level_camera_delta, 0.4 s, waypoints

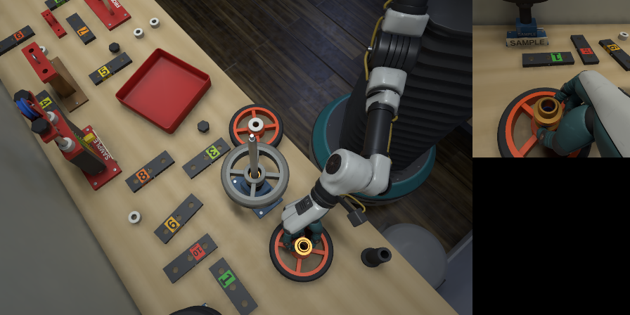R 93 791 81, 10 86 -50, -98 0 -19, 19, tips 15 23 124, 15 68 125, 7 45 63, -10 43 56, -22 42 51. Base. Camera 1626, -7 93 36, 100 8 0

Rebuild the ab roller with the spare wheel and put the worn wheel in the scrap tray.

R500513500500500500486t502521494i503478493m500500500r499500500l501499501 B500500500
